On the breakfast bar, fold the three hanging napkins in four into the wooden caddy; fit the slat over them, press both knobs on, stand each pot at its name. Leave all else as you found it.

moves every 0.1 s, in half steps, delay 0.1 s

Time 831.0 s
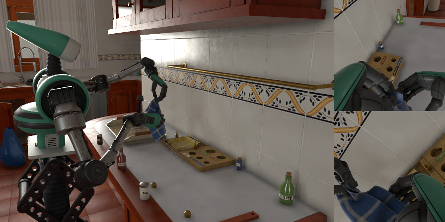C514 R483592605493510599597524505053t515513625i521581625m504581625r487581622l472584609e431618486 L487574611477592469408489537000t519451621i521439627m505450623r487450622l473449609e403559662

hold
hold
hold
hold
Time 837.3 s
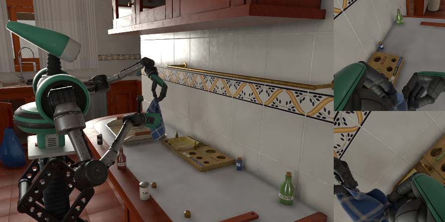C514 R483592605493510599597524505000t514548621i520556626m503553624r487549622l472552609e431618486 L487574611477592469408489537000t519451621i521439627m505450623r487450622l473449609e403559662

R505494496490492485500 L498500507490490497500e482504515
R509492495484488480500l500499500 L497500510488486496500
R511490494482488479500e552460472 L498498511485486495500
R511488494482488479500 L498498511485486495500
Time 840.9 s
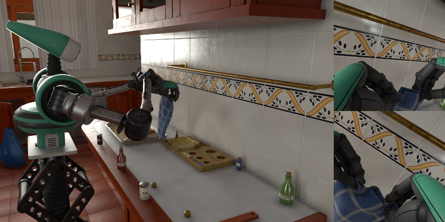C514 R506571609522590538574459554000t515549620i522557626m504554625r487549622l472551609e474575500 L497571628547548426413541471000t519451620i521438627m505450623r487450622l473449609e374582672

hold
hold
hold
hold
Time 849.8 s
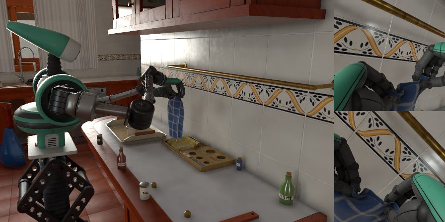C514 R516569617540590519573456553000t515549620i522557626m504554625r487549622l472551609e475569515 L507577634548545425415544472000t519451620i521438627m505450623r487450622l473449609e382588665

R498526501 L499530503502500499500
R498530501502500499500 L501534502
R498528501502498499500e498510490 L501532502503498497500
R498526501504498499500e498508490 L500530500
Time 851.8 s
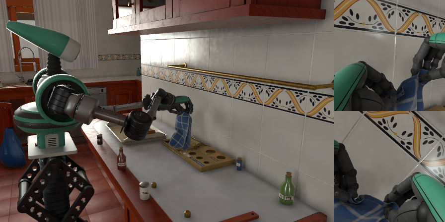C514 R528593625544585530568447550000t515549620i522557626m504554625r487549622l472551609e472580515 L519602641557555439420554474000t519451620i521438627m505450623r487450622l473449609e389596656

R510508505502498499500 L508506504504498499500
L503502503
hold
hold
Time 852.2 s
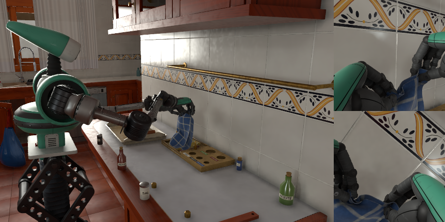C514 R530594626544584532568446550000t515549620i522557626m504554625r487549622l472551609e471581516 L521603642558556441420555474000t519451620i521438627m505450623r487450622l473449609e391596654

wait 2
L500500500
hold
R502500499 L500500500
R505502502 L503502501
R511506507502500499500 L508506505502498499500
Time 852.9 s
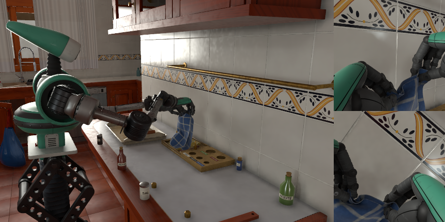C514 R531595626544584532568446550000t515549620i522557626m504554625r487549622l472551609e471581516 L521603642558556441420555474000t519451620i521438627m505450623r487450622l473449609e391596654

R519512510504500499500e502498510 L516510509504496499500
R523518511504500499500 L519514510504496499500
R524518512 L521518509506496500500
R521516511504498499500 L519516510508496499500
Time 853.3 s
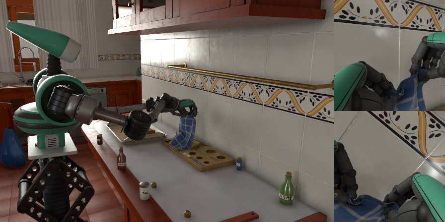C514 R535598628544583534567444549000t515549620i522557626m504554625r487549622l472551609e471581518 L524606644559557443421556474000t519451620i521438627m505450623r487450622l473449609e394597652

R519518512505498496500 L518518508507496497500
R518520508 L516520509506496498500
R516520509504498499500 L516520509508496499500
R515522507506498498500 L516522509508496499500
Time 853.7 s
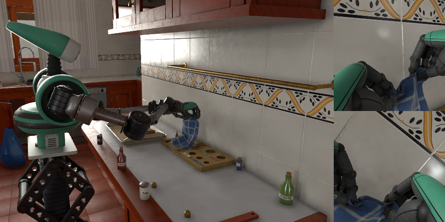C514 R539601631545582536566442548000t515549620i522557626m504554625r487549622l472551609e470582521 L528610646561559448423558474000t519451620i521438627m505450623r487450622l473449609e398596649

R515524507506498498500 L515524507510496498500
R513522506506498498500 L515524507510496498500
R511522507506496500500 L515522507510496498500
R510524505506496500500 L515524507513496500500
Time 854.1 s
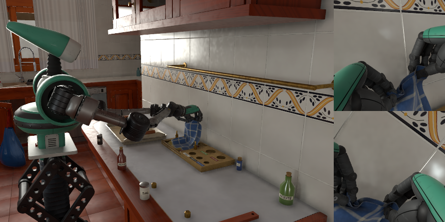C514 R542606632545580540564440547000t515549620i522557626m504554625r487549622l472551609e469584524 L531615648563562454424560477000t519451620i521438627m505450623r487450622l473449609e402596645

R510524505508496499500 L515528505513496500500
R508522504 L513524506513496500500
R503516501504498499500 L508518504509498501500
R500508500 L503510503506498500500
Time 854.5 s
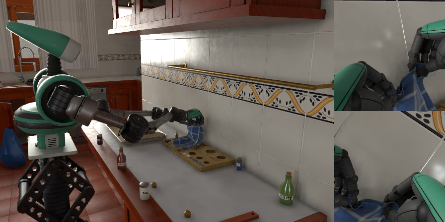C514 R544611634544578544563438546000t515549620i522557626m504554625r487549622l472551609e467587525 L534620650565565461425563480000t519451620i521438627m505450623r487450622l473449609e406594641

R500502500 L501504502
hold
hold
hold
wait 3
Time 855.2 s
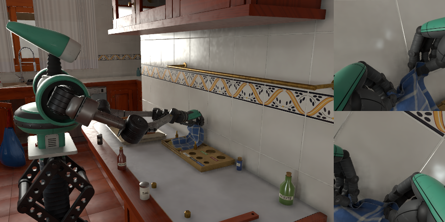C514 R544612634545577545563437546000t515549620i522557626m504554625r487549622l472551609e467587526 L535621650565566462425563481000t519451620i521438627m505450623r487450622l473449609e407593640

hold
R500494500 L500496500498502501500
R500488500 L500490500497502499500
R503480501501502497500 L501480502497502497500
R504474500500502496500 L501474502494504496500
R503470501500502496500 L501468502493504494500
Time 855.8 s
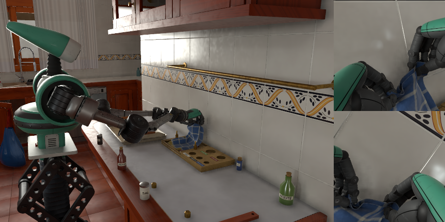C514 R544610634545577545563437546000t515549620i522557626m504554625r487549622l472551609e467587526 L535619650565565460425563481000t519451620i521438627m505450623r487450622l473449609e407593640

R504470500499502496500e506484500 L500470500493504494500
R504472500499504496500e505484502 L500472500493504494500
R505470502500504496500e505486502 L500470500493506494500
R505474502500502496500e503490503 L500472500494506496500
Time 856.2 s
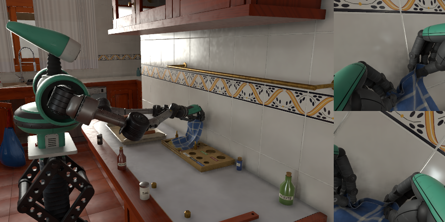C514 R545604634548576544561435545000t515549620i522557626m504554625r487549622l472551609e468584526 L535613650566560455427565480000t519451620i521438627m505450623r487450622l473449609e408591641

R505474502498502494500 L501472502494504496500
R504476500 L503476501494504496500
R500486500 L500486500
R500494500
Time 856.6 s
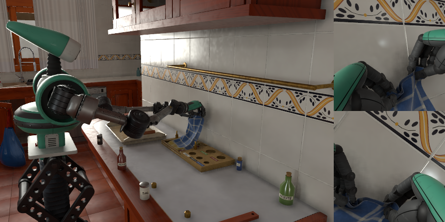C514 R546599635551575542560433544000t515549620i522557626m504554625r487549622l472551609e469582527 L536607650566556450428567480000t519451620i521438627m505450623r487450622l473449609e410588641

L498498501500500500500
hold
hold
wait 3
R497496499 L497496499
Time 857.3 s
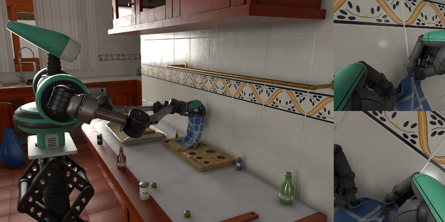C514 R547598635551575542560433544000t515549620i522557626m504554625r487549622l472551609e469582527 L535606650566555450428567479000t519451620i521438627m505450623r487450622l473449609e410588641

R495494498 L497494497498500501500
R492490495498502501500 L492492496496500501500
R486488492497502503500 L488488496497500503500
R481484490495502504500 L483482496495502504500e475514524
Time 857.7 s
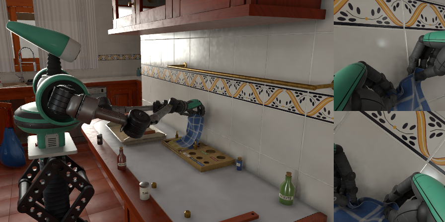C514 R545597634551575541561434544000t515549620i522557626m504554625r487549622l472551609e469582526 L535605650566555449428566478000t519451620i521438627m505450623r487450622l473449609e408590642

R479480489495502504500 L482478492493502505500e472510528
R477476489495500504500 L480478492491502505500
R477476489493500505500 L479476491493502505500
R477478489493502505500 L479476491493504505500
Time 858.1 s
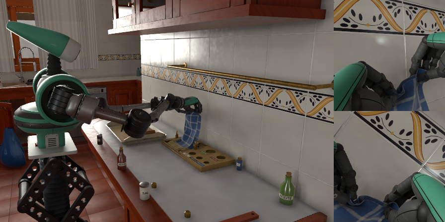C514 R541593632549578538563438546000t515549620i522557626m504554625r487549622l472551609e471580523 L531601648563555446425562476000t519451620i521438627m505450623r487450622l473449609e403592647

R476476488493502505500 L479478491491504505500
R476476488493502505500 L479478491491504505500
R477476489495502504500 L479478491491506503500
R479476489495502504500 L480478492491506503500
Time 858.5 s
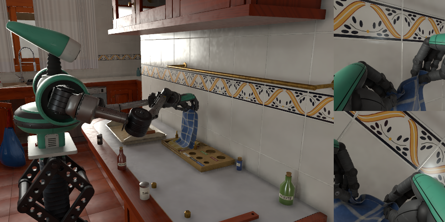C514 R536588629547581534566442548000t515549620i522557626m504554625r487549622l472551609e472578520 L526597646560554441423558474000t519451620i521438627m505450623r487450622l473449609e398593652

R479476489493502505500 L480478492491506503500
R477476489493502505500 L479476491491506503500
R475478490493500505500 L479478491491506503500
R477476489495500504500 L478478491491506503500
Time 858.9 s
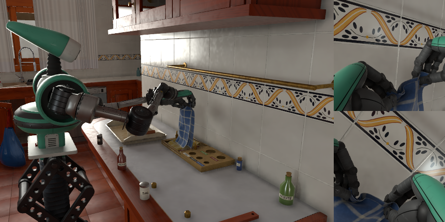C514 R531584627545584530568446549000t515549620i522557626m504554625r487549622l472551609e473576519 L522592644556551435420554474000t519451620i521438627m505450623r487450622l473449609e395593655

R477476489495502504500e506482493 L478478491491506503500
R477476489495502504500 L479476489493504503500
R477474489495502504500 L479476489493504505500
R476474488495500504500 L477478489493504505500
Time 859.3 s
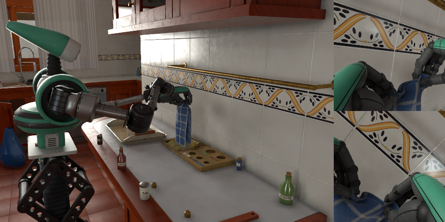C514 R526579624543586527570449551000t515549620i522557626m504554625r487549622l472551609e474573517 L518587641553548430418550473000t519451620i521438627m505450623r487450622l473449609e391592658

R474478488495500504500 L477478489494502502500
R474486488495500504500 L474486488494502502500
R474492488497500503500 L474492488495502504500
R476496488497500503500 L476498488
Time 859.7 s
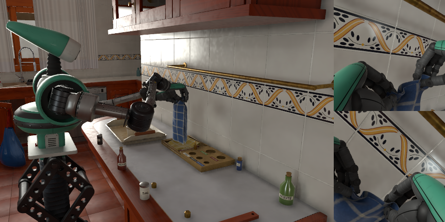C514 R520575622541588524571453552000t515549620i522557626m504554625r487549622l472551609e474572516 L512584639550547427416547472000t519451620i521438627m505450623r487450622l473449609e387592661

R481500488 L481498490498502501500
R486500492 L486500492498502501500e486498509
R490500497 L490498497
hold
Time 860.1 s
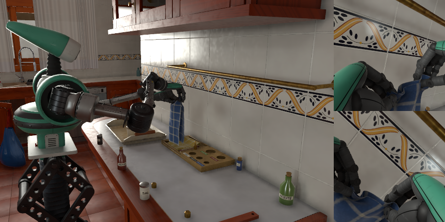C514 R517575620540589523572454553000t515549620i522557626m504554625r487549622l472551609e475572514 L509584637549546426415546472000t519451620i521438627m505450623r487450622l473449609e383592663

hold
hold
hold
hold
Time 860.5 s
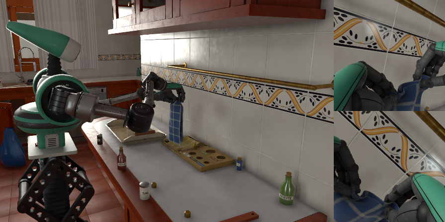C514 R516575620540589523572454553000t515549620i522557626m504554625r487549622l472551609e475572515 L508584637549546426415546472000t519451620i521438627m505450623r487450622l473449609e382591664

hold
hold
hold
hold
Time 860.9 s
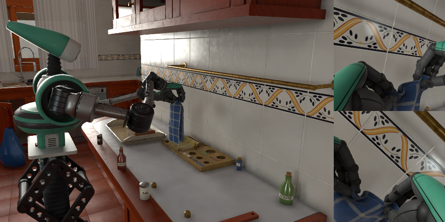C514 R516575620540589523572454553000t515549620i522557626m504554625r487549622l472551609e475572515 L508584637549546426415546472000t519451620i521438627m505450623r487450622l473449609e382591664

hold
hold
hold
hold
R499504498 L499504498
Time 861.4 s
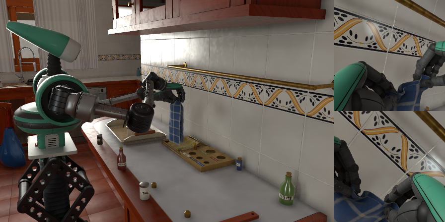C514 R516575620540589523572454553000t515549620i522557626m504554625r487549622l472551609e475572515 L508584637549546426415546472000t519451620i521438627m505450623r487450622l473449609e383591664

R499510498 L500510500
R502520499 L502520499
R503526503502500499500 L503526503502498499500
R506528504501500497500 L505530502504498499500
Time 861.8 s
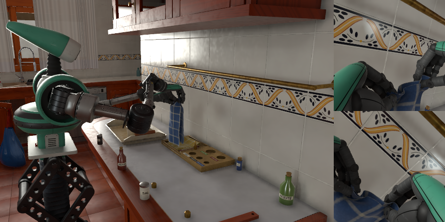C514 R516578620540589523572454553000t515549620i522557626m504554625r487549622l472551609e474573514 L509586637549546426415546472000t519451620i521438627m505450623r487450622l473449609e383592663

R510528503501500497500e498508494 L508528504506498498500
R515526505504500499500e499506496 L513524506507498497500
R519524506506500498500 L518522508507496497500
R521522509 L520520508508496499500
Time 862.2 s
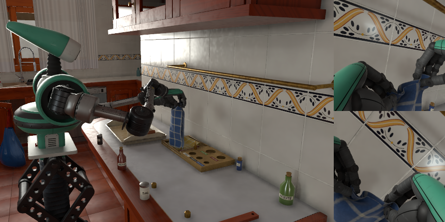C514 R519583621541588524571452552000t515549620i522557626m504554625r487549622l472551609e474575513 L510592638551548429416548473000t519451620i521438627m505450623r487450622l473449609e383595661

R521522511503498497500 L518520508508494499500
R521520511503498497500 L518520508508494499500
R521520509506498498500 L518520508508496499500
R521520509506500498500 L518518508507496497500
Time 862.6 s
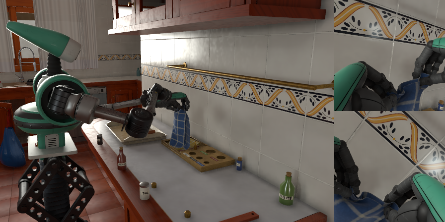C514 R523588623542587527570450551000t515549620i522557626m504554625r487549622l472551609e473578514 L515597640554552433418550473000t519451620i521438627m505450623r487450622l473449609e386596659

R521520509506500498500 L518518508507496497500
R521520511504498499500 L518520508508496499500
R521520511503498497500 L519518510508496499500
R521520511503498497500 L519520510508494499500
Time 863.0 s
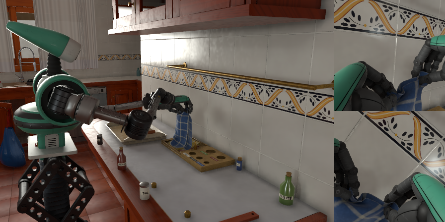C514 R528592625543585530569447550000t515549620i522557626m504554625r487549622l472551609e472580516 L519601642556554437419553474000t519451620i521438627m505450623r487450622l473449609e390596656

R519520510506498498500 L519518510507494497500
R521518509 L519518510507496497500
R522520509504500499500 L518518508506496498500
R523520511503500497500 L518518508506494500500
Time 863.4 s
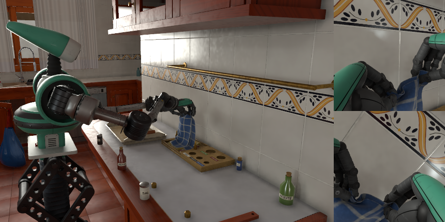C514 R532597628544584533568445549000t515549620i522557626m504554625r487549622l472551609e471581518 L523605644559557442421555474000t519451620i521438627m505450623r487450622l473449609e393596653

R521520511503498497500 L518518508506494500500
R519520512504498499500 L517520511506496500500
R519520510506498498500 L518522508506496498500
R519520510 L518520508507496497500
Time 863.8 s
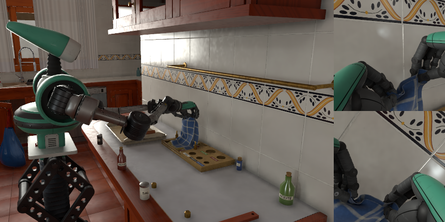C514 R537601630545582535566443549000t515549620i522557626m504554625r487549622l472551609e470583521 L527609647561559447422557474000t519451620i521438627m505450623r487450622l473449609e397596650

R518522508506500498500e496502512 L518520508508496499500
R516520509506498498500 L516520509510496498500
R514522508506498498500 L516524509510496498500
R514522508506498498500 L516524509510496498500
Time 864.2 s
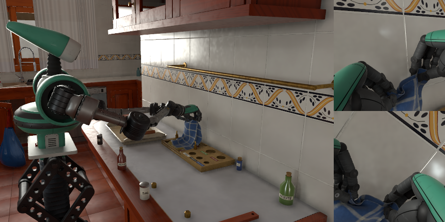C514 R541606633545580539565441547000t515549620i522557626m504554625r487549622l472551609e469583524 L531613649563561452423559475000t519451620i521438627m505450623r487450622l473449609e402595645

R513524506507496497500 L516524509512496498500
R513524506507496497500 L516524509514498497500
R510524505507496497500 L515526505512498498500
R506516504 L511520502508498499500
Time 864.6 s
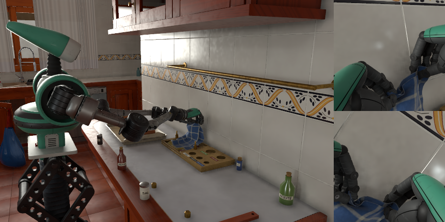C514 R544611634545578543563438546000t515549620i522557626m504554625r487549622l472551609e467586526 L534619651565564458425563479000t519451620i521438627m505450623r487450622l473449609e407593641

R503512501504498499500 L508512504506498500500
L503504503
hold
R500498500
